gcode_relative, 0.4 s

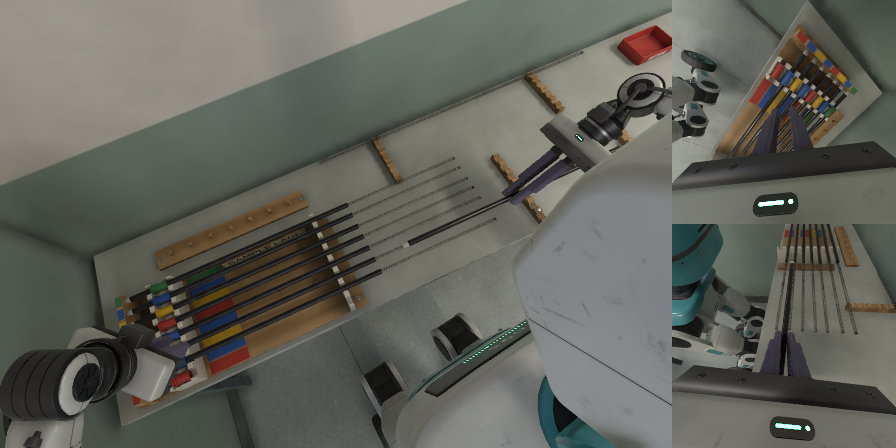R 330 -293 92, -1 77 -64, 98 -11 -15, 11. L 394 413 169, 19 -2 -98, 76 63 14, 20. Base. Camera 201 147 775, 37 -13 -92, -50 -86 -8

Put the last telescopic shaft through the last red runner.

T1 G91 G1 X0.7 Y108.4 Z1.2 A-0.1 B2.5 C-0.2 S0.0
